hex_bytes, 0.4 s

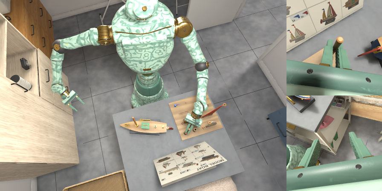R -570 1222 411, 60 62 -52, -65 0 -76, 62. L 230 1281 227, -37 63 -68, -88 0 48, 8. Base. Camera 1414, -7 93 37, 100 7 0

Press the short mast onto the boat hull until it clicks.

8008008008008008006F294D8006E9800800800FFF800800800
